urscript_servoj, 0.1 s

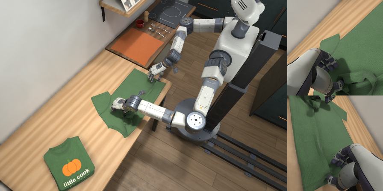R joints 74 -11 -94 93 -138 71 -117, 389 258 837, 0 0 -100, 69 72 -1, 32, tips 15 23 124, 21 70 126, 4 70 125, -13 70 122, -28 73 109. L joints -40 75 36 93 87 -50 -16, 450 587 839, 0 1 -100, -99 10 0, 35, tips 15 -22 124, 21 -72 126, 4 -72 125, -13 -73 122, -28 -75 109. Torso joints 632. Base. Camera 71 1080 1917, 24 -51 -83, -85 -52 7
servoj([1.2916, -0.1865, -1.6421, 1.6179, -2.4080, 1.2437, -2.0354]) # right
rq_move(171) # right
set_thumb([0.015, 0.023, 0.124]) # right
set_index([0.021, 0.070, 0.126]) # right
set_middle([0.004, 0.070, 0.125]) # right
set_ring([-0.013, 0.070, 0.122]) # right
set_little([-0.028, 0.073, 0.109]) # right
servoj([-0.6928, 1.3037, 0.6251, 1.6148, 1.5261, -0.8665, -0.2822]) # left
rq_move(161) # left
set_thumb([0.015, -0.022, 0.124]) # left
set_index([0.021, -0.072, 0.126]) # left
set_middle([0.004, -0.072, 0.125]) # left
set_ring([-0.013, -0.073, 0.122]) # left
set_little([-0.028, -0.075, 0.109]) # left
set_torso([0.632])
set_base([0.000, 0.000, 0.0000])

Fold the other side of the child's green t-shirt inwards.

servoj([1.3058, -0.1817, -1.6316, 1.6356, -2.4084, 1.2520, -2.0290]) # right
set_ring([-0.012, 0.070, 0.122]) # right
set_little([-0.027, 0.073, 0.109]) # right
servoj([-0.6919, 1.3025, 0.6472, 1.6220, 1.5179, -0.8898, -0.2697]) # left
set_thumb([0.015, -0.021, 0.124]) # left
set_index([0.021, -0.072, 0.125]) # left
set_base([0.000, 0.000, -0.0001])
